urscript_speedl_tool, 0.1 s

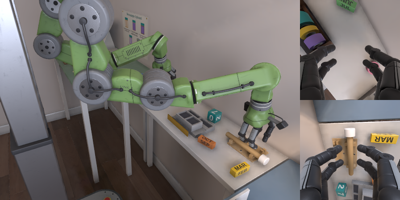R 370 493 599, 18 98 10, -85 21 -48, 31, tips 18 -24 146, 18 23 146, -18 23 146, -18 -23 146. L 78 485 1064, 17 91 37, 99 -15 -8, 63, tips 18 40 147, 18 -39 147, -18 -39 147, -18 39 147. Base. Camera 586, 0 49 87, 100 -1 0

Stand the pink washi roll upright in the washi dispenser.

speedl(in_tool([0.000, 0.000, 0.000, 0.00, 0.00, 0.00]), a=5) # right
rq_move(192) # right
set_thumb([0.000, 0.000, 0.000]) # right
set_index([0.000, 0.000, 0.000]) # right
set_middle([0.000, 0.000, 0.000]) # right
set_ring([0.000, 0.000, 0.000]) # right
speedl(in_tool([-0.074, 0.113, -0.011, -0.11, 0.48, 0.41]), a=5) # left
rq_move(127) # left
set_thumb([0.000, 0.000, 0.000]) # left
set_index([0.000, 0.000, 0.000]) # left
set_middle([0.000, 0.000, 0.000]) # left
set_ring([0.000, 0.000, 0.000]) # left
set_base([0.000, 0.000, 0.00])
